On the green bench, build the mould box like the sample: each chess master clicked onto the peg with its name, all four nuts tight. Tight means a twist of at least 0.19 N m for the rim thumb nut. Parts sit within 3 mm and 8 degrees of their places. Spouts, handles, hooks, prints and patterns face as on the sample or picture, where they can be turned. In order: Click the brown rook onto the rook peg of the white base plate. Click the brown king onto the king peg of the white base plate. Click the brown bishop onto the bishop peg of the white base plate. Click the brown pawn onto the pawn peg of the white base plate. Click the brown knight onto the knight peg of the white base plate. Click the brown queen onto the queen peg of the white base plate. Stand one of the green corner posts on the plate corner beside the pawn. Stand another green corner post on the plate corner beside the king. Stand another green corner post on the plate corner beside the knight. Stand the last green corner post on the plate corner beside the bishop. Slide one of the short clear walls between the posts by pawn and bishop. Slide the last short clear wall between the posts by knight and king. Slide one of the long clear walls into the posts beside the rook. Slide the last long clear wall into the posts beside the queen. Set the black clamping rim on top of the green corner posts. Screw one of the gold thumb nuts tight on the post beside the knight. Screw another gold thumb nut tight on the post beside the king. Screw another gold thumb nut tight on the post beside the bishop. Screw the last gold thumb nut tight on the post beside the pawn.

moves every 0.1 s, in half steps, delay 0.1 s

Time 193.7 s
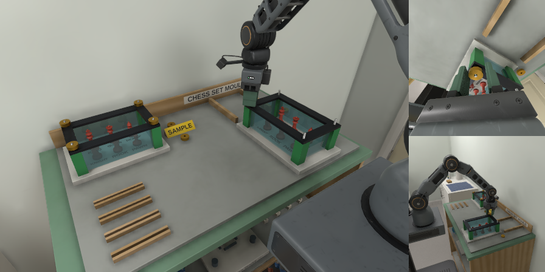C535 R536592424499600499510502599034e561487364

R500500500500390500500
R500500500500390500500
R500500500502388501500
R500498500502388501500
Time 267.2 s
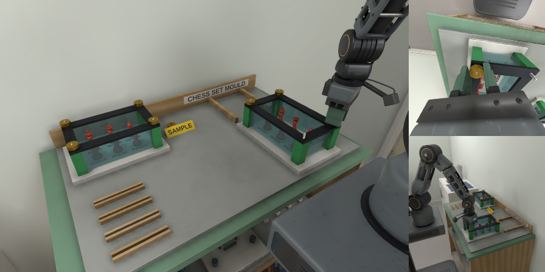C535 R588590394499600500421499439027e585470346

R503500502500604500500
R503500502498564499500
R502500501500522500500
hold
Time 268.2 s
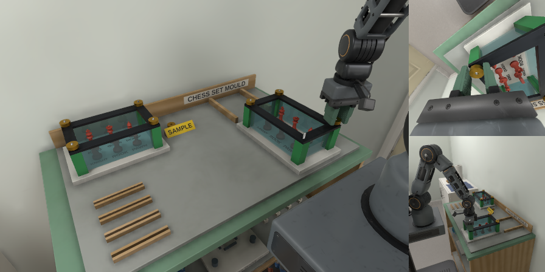C535 R588590394500600500401500485032e585470346

hold
hold
R500500500500492500500
R500500500500454500500
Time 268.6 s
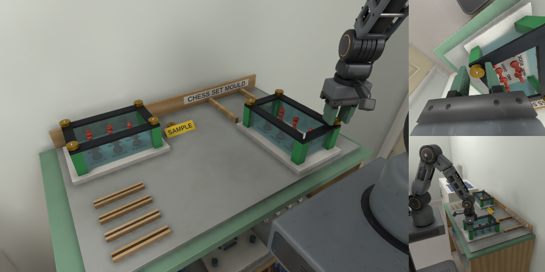C535 R588590394500600500402500482034e585470346

R500500500500412500500
R500500500501394498500
R500500500501390498500
R500500500500390500500
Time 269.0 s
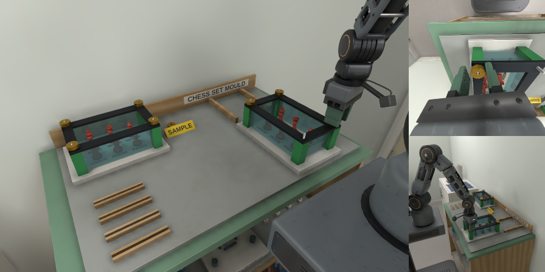C535 R588591394500600500439500421034e585470346

R500500500500390500500
R500500500500390500500
R500500500500390500500
R500500500500390500500
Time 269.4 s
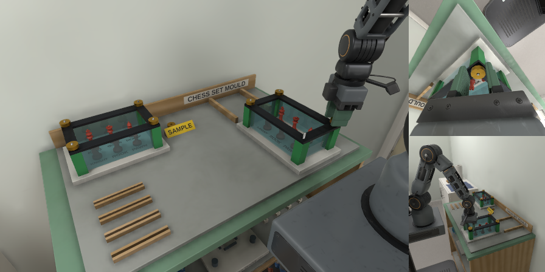C535 R588591394500600500518500402034e585470346

R500500500501388498500
R500500500501388498500
R500500500500390500500
R500500500500390500500
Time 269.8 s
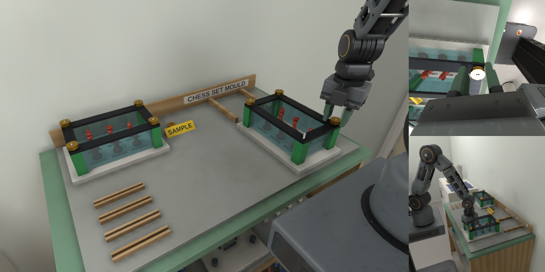C535 R588591394500600500585500448034e585470346

R500500500500390500500
R500500500500390500500
R500500500500390500500
R501500498501390498500
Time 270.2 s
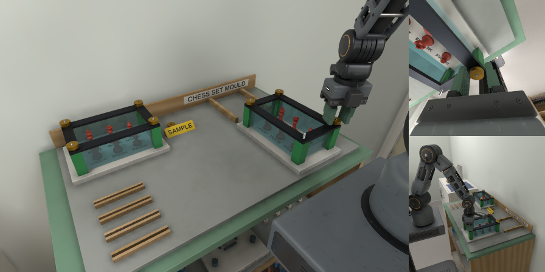C535 R588591394499600500596501528034e585470346

R500500500501390498500
R500500500500390500500
R500500500500390500500
R500500500501390498500
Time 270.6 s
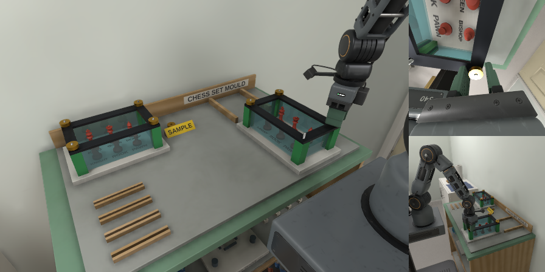C535 R588591394500600500544500590034e585470346

R500500500501388498500
R500500500500388500500
R500500500500390500500
R500500500500390500500
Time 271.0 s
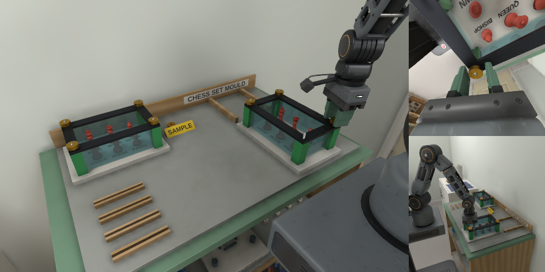C535 R588591394500600500462500593034e585470346

R500500500500390500500
R500500500500390500500
R500500500501398498500
R500500500501436498500
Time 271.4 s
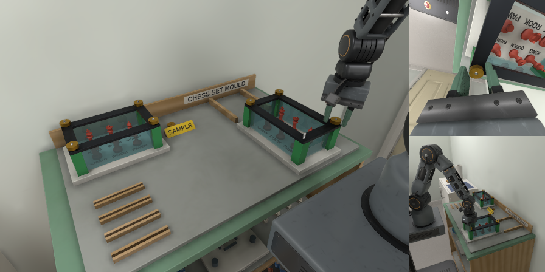C535 R588591394500600500407500536034e585470346

R500500500500478500500
hold
hold
R500498500500500500488
hold
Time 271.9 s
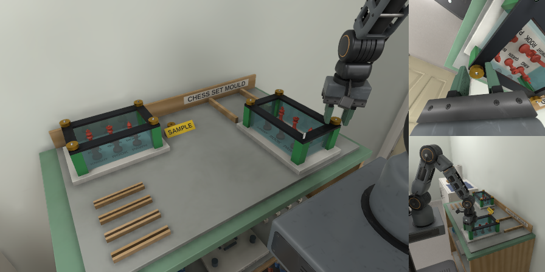C535 R588591394500600500404500527034e585470346

R501500498
hold
R501500498500508500500
R501500498500548500500
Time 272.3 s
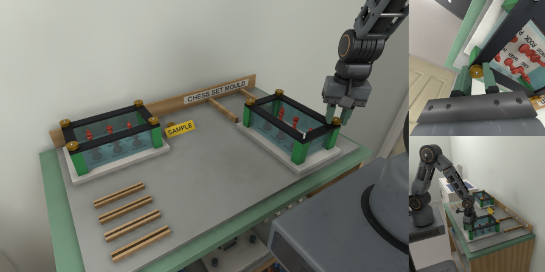C535 R588590394500600500404500527026e585470346

R500502500500588500500
R500502500499606502500
R500502500499610502500
R500502500500612500500
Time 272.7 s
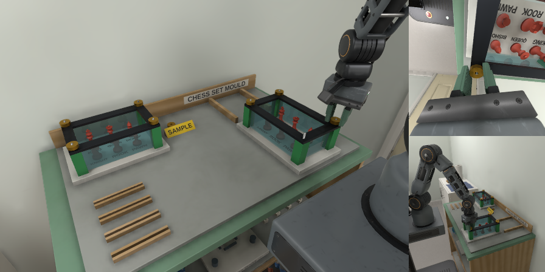C535 R588590394500600499440500580025e585470346

R499502502500610500500
R499502502500610500500
R498502503500610500500
R498502503502610501500
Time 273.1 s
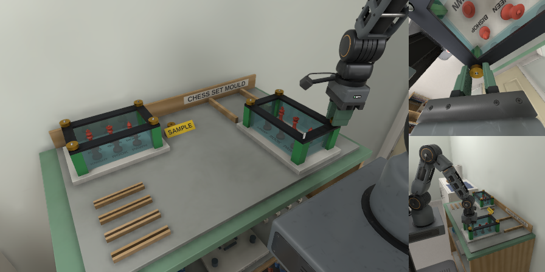C535 R588591394500600499519500598025e585470346

R500502504502610501500
R500502504500612500500
R499502506500612500500
R500502507502610501500
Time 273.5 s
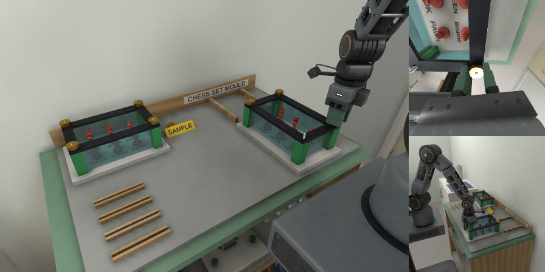C535 R588591393500600499586500551025e585470346

R500502507502610501500
R500502507502610501500
R502502508502610501500
R503502507502612501500
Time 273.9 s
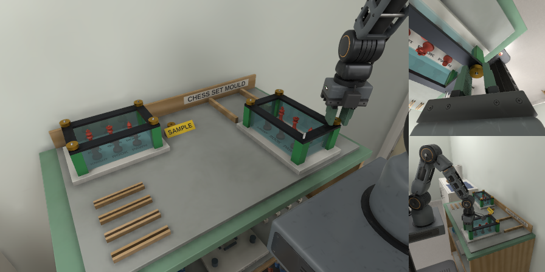C535 R588591393500600499596500471025e585470346

R503502507502612501500
R505502508502610501500
R506502506500610500500
R506502506500610500500
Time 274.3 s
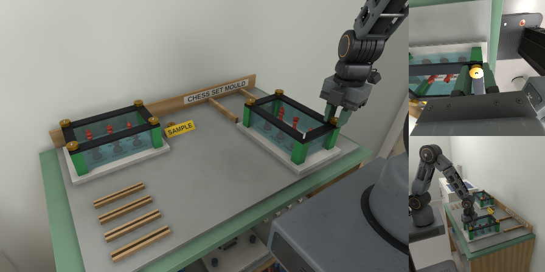C535 R587591394499600499543500409025e585470346

R506502506501610498500
R505502503501612498500
R505502503501612498500
R506502501500610500500
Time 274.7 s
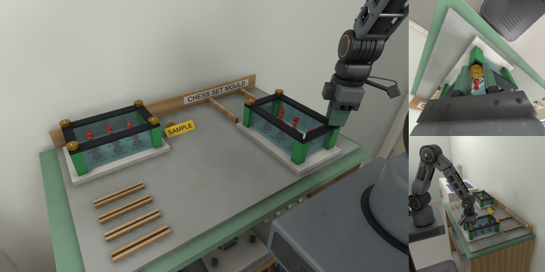C535 R587591394499600500461499408025e585470346

R506502501500610500500
R504502500498610499500
R504502500498602499500
R504502500500564500500
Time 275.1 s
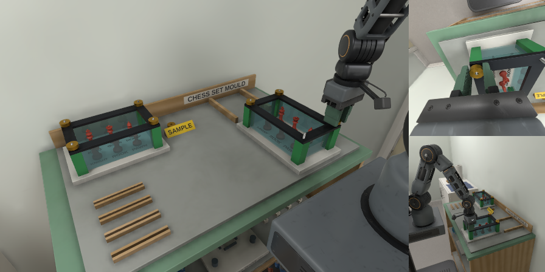C535 R588591394500600500406500467025e585470346

R503502499500524500500
hold
hold
R503502499500498500510
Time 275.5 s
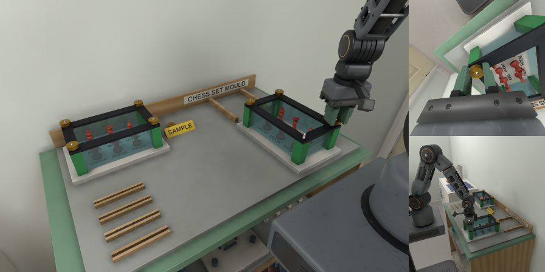C535 R588591394500600500401500486025e585470346

R503502499500498500509
hold
hold
hold
hold
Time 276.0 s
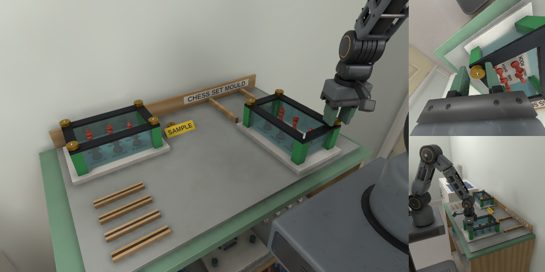C535 R588591394500600500401500485034e585471346

R500500500500492500500
R500500500500452500500
R500500500500412500500
R500498500501394498500
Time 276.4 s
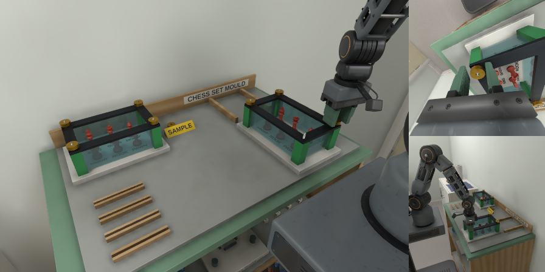C535 R588591394499600500412499453034e585471346

R500498500501390498500
R500500500500390500500
R500500500500390500500
R500500500500390500500
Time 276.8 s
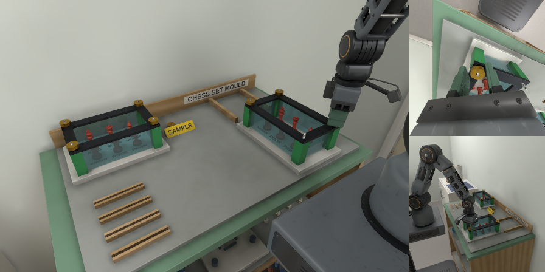C535 R588591394500600500476500403034e585470346

R500500500500390500500
R500500500500390500500
R500500500501390498500
R500500500501388498500
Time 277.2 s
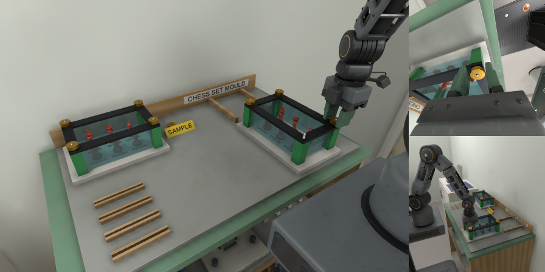C535 R588591394500600500556500417034e585470346

R500500500500388500500
R502500501500390500500
R500500500500390500500
R500500500500390500500
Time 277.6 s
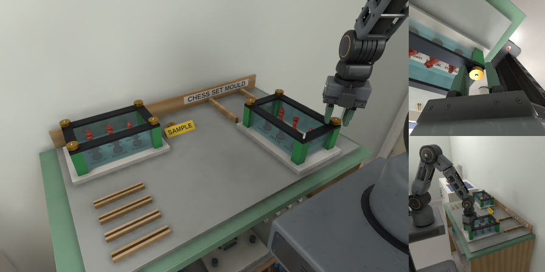C535 R588591394500600500599500487034e585470346

R500500500501390498500
R500500500501390498500
R500498500500390500500
R500498500500390500500
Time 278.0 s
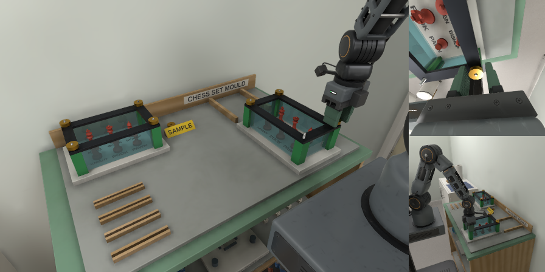C535 R588591394500600500577500564034e585470346

R500500500500390500500
R500500500501390498500
R500500500501390498500
R500500500500390500500
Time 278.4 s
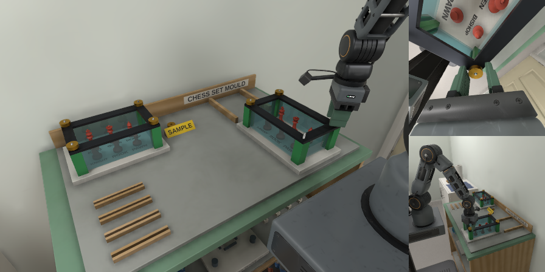C535 R588591394500600500504500600034e585470346

R500500500500390500500
R500500500500390500500
R500500500500396500500
R500500500500436500500
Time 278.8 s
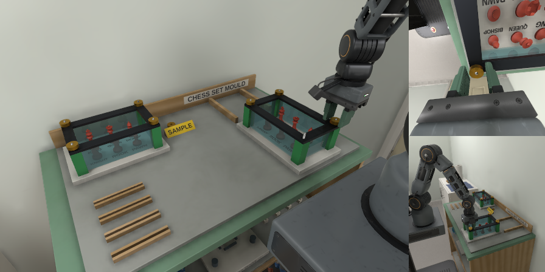C535 R588591394500600500430500571034e585470346

R500500500500478500500
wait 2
R500500500500500500488
hold
R502500501
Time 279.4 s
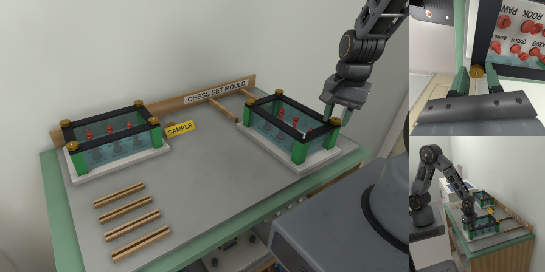C535 R588591394500600499423500564034e585470346

hold
R502500501500508500500
R500500500500548500500
R500500500500588500496
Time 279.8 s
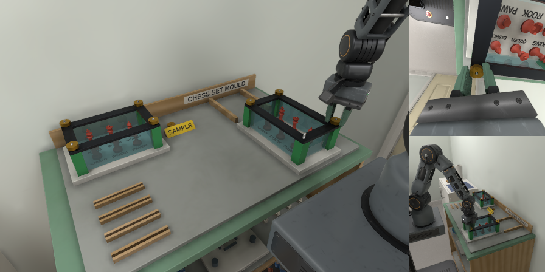C535 R588591394500600499427500569026e585470346

R500500500500606500500
R500500500500610500500
R499500502500610500500
R501500503500610500500
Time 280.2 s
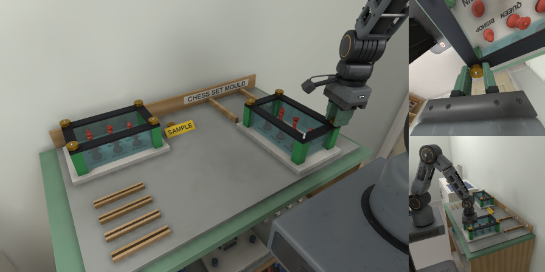C535 R588591394500600500499500600025e585470346

R500500504500610500500
R500500504500612500500
R500500504499612502500
R501500506499610502500
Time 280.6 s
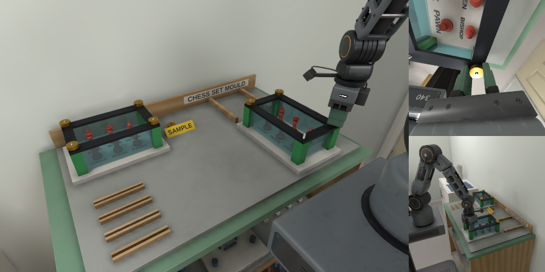C535 R588591394500600500573500568025e585470346

R501500506502610501500
R502500508502610501500
R502500508500610500500
R503500507500612500500
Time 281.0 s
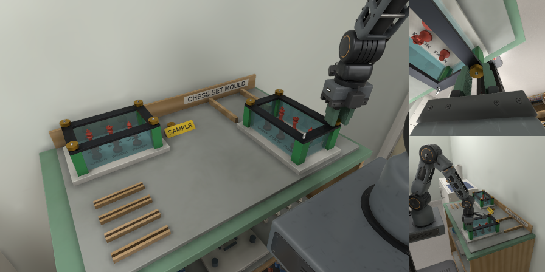C535 R588591393500600499600500491025e585470346

R505500508503612499500
R505500508503610499500
R506500506501610498500
R506500506500610500500
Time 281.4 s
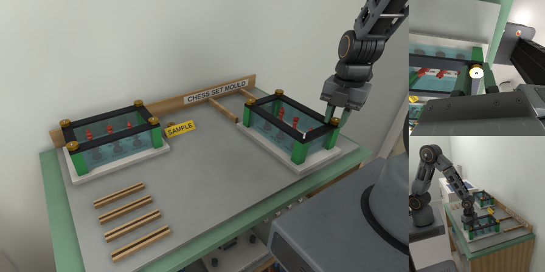C535 R587591394500600499560500420025e585470346

R506500506500610500500
R507500504501612498500
R507500504501612498500
R508500502500610500500
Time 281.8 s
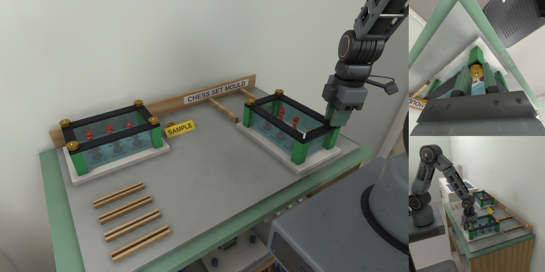C535 R587591394499600500481500402025e585470346

R506500501500610500500
R506500501498610499500
R506500501498610499500
R506500499498602499500
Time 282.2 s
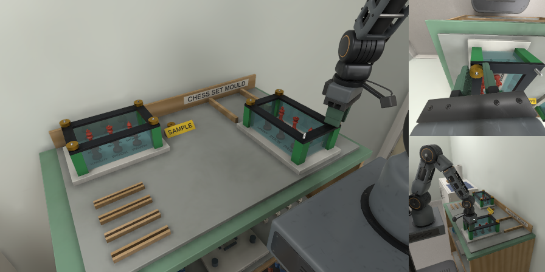C535 R588591394499600500414499449025e585470346

R506500499500564500500
R506500499500524500500
hold
hold
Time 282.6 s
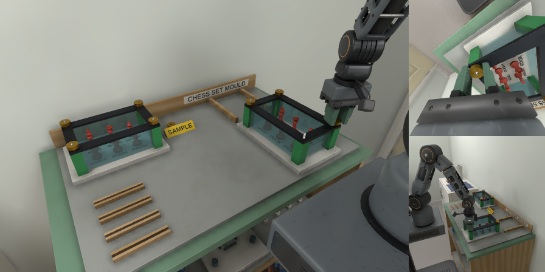C535 R588591394500600500401500486025e585470346

R504500500498498499510
R504500500498498499509
hold
hold
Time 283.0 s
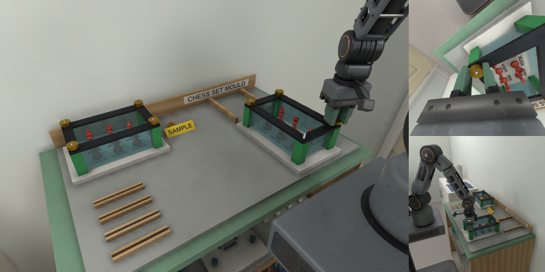C535 R588591394500600500401500486030e585471346

R501500498500492500500
R498500499500452500500
R500500500500412500500
R500500500500394500500
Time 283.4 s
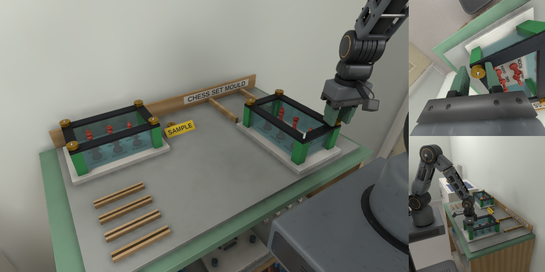C535 R588591394500600500408500462034e585471346

R500500500500390500500
R500500500500388500500
R500500500501390498500
R500500500501390498500
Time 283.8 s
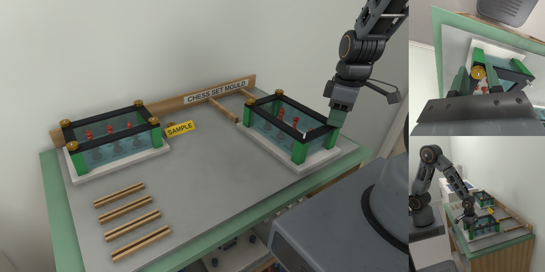C535 R588591394500600500466499406034e585471346

R500500500500390500500
R500500500500390500500
R500500500500390500500
R500500500500390500500
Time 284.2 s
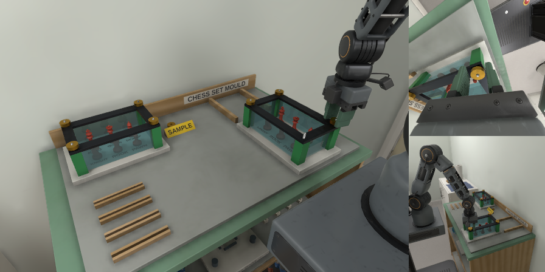C535 R588591394500600500547500412034e585471346

R500500500500390500500
R500500500500390500500
R500500500500388500500
R500500500500388500500
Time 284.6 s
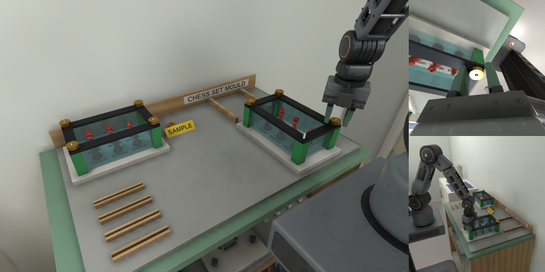C535 R588591394500600500597500475034e585471346

R500500500501390498500
R500500500501390498500
R500500500500390500500
R500500500500390500500
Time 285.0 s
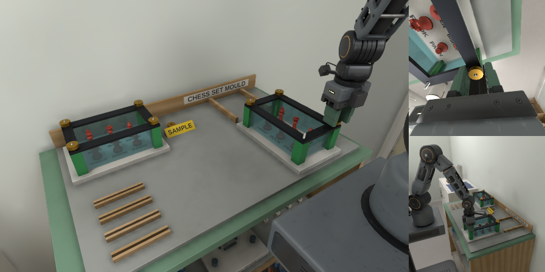C535 R588591394500600500583500556034e585471346

R500500500500390500500
R500500500501390498500
R500500500501390498500
R500498500500388500500
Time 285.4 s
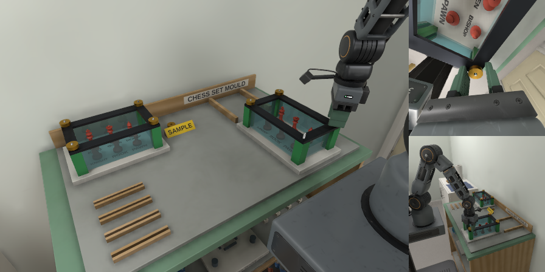C535 R588591394500600500514500599034e585471346

R500498500500390500500
R500500500500390500500
R500500500500398500500
R500500500500436500500
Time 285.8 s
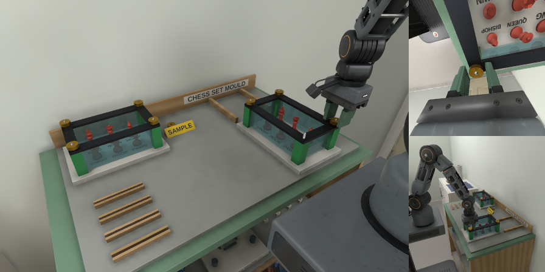C535 R588591394500600500436500577034e585471346

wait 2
R500500500500500500500
hold
R500500500500500500488
hold
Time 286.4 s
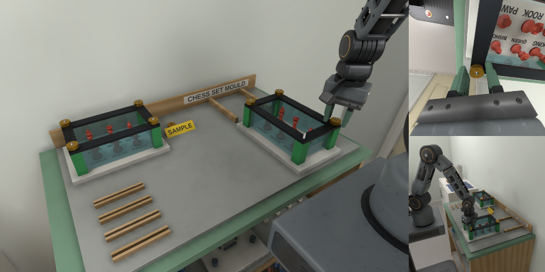C535 R588591394500600500423500564034e585471346

hold
hold
hold
hold
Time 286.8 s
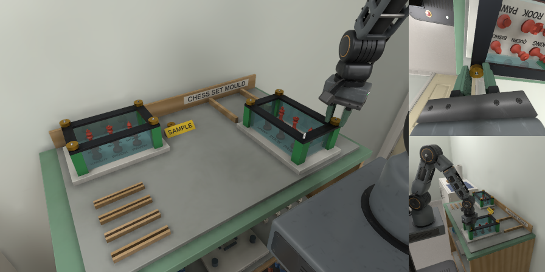C535 R588591394500600500423500564026e585471346

R501500498500508500500
R501500498500546500496
R501500498500588500500
R500500500500606500500
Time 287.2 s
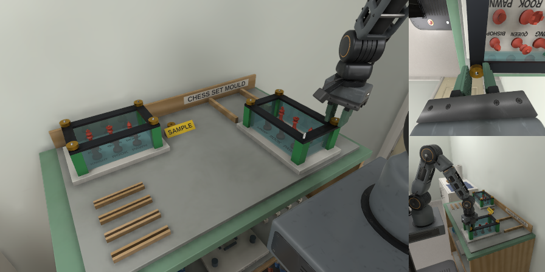C535 R588591394500600500449500586025e585470346

R500500500500610500500
R499500502500610500500
R501500503500610500500
R501500503499612502500
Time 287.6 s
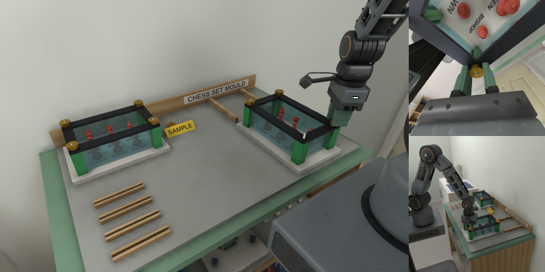C535 R588591394500600500529500596025e585470346

R500500504499612502500
R501500506500610500500
R501500506500610500500
R501500506502610501500
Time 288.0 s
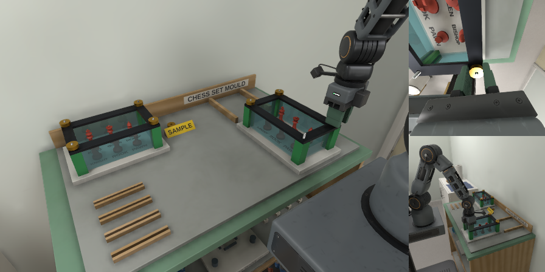C535 R588591393500600499591500542025e585470346

R503500507502610501500
R503500507500610500500
R505500508500612500500
R505500508500612500500
